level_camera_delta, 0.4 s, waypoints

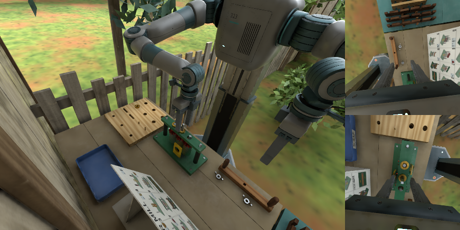R 94 523 527, 0 100 -1, 74 1 68, 55. L 338 389 292, 0 100 0, -74 0 -68, 58. Base. Camera 683, 6 66 75, 100 -9 0

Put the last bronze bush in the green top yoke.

R451479556500500500500 L500500500 B500500500
